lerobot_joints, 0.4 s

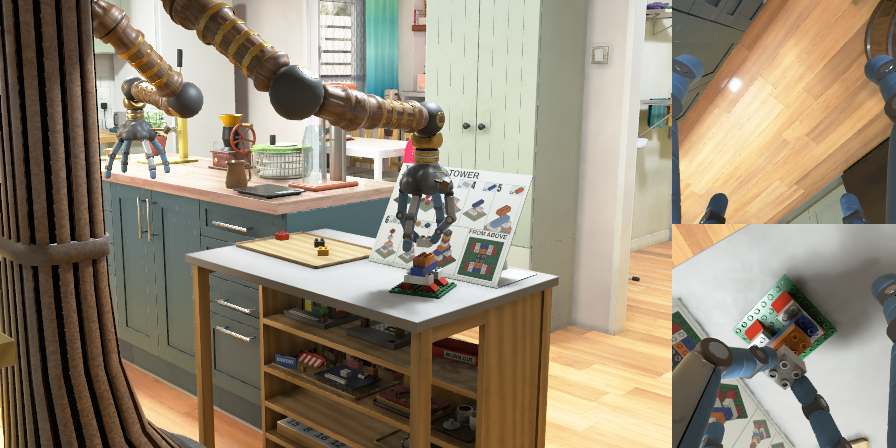R joints 79 55 -94 85 56 -83 -104, 601 -558 133, 0 0 -100, -40 92 0, 25, tips 0 -23 178, 116 0 177, 1 22 178, -116 0 177. L joints -3 48 86 97 -48 -98 1, 454 674 188, 0 0 -100, 0 -100 0, 195, tips 0 110 179, 110 0 179, 0 -110 179, -110 0 179. Torso joints 567. Base. Camera -770 -1884 529, 62 76 -19, 77 -64 0
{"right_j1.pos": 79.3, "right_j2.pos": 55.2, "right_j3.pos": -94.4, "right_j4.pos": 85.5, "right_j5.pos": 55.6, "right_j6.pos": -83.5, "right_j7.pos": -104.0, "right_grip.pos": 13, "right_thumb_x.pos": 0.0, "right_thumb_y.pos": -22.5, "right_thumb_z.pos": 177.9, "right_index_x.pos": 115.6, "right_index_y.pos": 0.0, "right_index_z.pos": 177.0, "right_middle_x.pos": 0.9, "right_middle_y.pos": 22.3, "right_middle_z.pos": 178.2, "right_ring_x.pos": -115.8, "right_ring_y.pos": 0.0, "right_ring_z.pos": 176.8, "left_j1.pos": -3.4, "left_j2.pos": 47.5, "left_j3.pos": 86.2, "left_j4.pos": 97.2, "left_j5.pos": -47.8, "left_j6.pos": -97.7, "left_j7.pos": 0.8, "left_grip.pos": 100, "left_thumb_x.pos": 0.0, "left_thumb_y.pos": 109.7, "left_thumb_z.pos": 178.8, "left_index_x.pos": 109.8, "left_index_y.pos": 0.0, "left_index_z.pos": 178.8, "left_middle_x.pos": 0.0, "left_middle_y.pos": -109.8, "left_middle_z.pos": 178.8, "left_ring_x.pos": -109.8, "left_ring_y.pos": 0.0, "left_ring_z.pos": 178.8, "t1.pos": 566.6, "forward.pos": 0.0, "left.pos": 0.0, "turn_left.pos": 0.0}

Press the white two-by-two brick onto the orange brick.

{"right_j1.pos": 79.3, "right_j2.pos": 55.1, "right_j3.pos": -94.5, "right_j4.pos": 85.7, "right_j5.pos": 55.4, "right_j6.pos": -83.5, "right_j7.pos": -103.8, "right_grip.pos": 5, "right_thumb_x.pos": 0.0, "right_thumb_y.pos": -5.3, "right_thumb_z.pos": 168.4, "right_index_x.pos": 116.0, "right_index_y.pos": 0.0, "right_index_z.pos": 176.3, "right_middle_x.pos": 0.9, "right_middle_y.pos": -3.7, "right_middle_z.pos": 163.2, "right_ring_x.pos": -116.5, "right_ring_y.pos": 0.0, "right_ring_z.pos": 176.7, "left_j1.pos": -3.4, "left_j2.pos": 47.5, "left_j3.pos": 86.2, "left_j4.pos": 97.2, "left_j5.pos": -47.8, "left_j6.pos": -97.7, "left_j7.pos": 0.8, "left_grip.pos": 100, "left_thumb_x.pos": 0.0, "left_thumb_y.pos": 109.7, "left_thumb_z.pos": 178.8, "left_index_x.pos": 109.8, "left_index_y.pos": 0.0, "left_index_z.pos": 178.8, "left_middle_x.pos": 0.0, "left_middle_y.pos": -109.8, "left_middle_z.pos": 178.8, "left_ring_x.pos": -109.8, "left_ring_y.pos": 0.0, "left_ring_z.pos": 178.8, "t1.pos": 566.6, "forward.pos": 0.0, "left.pos": 0.2, "turn_left.pos": 0.0}
